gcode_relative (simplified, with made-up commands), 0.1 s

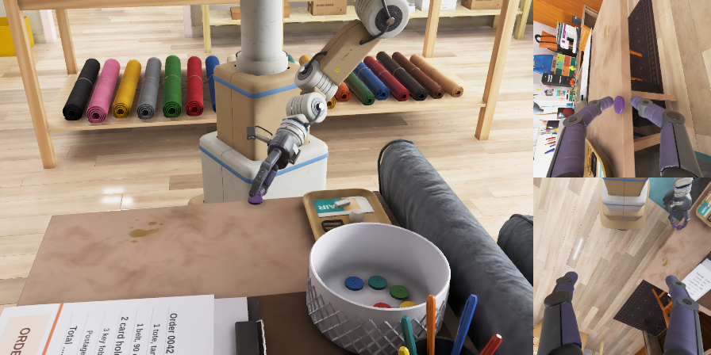R 347 2 438, 0 0 -100, 0 100 0, 126, tips 0 -74 146, 0 74 147. L 238 304 5, 83 35 -44, -24 -48 -84, 24, tips 0 20 146, 0 -20 147. Camera 727 1023 538, -51 -70 -49, -81 59 0

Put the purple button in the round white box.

T2 G91 G1 X0.3 Y0.4 Z1.0 A2.8 B0.5 C-2.5 S24.0
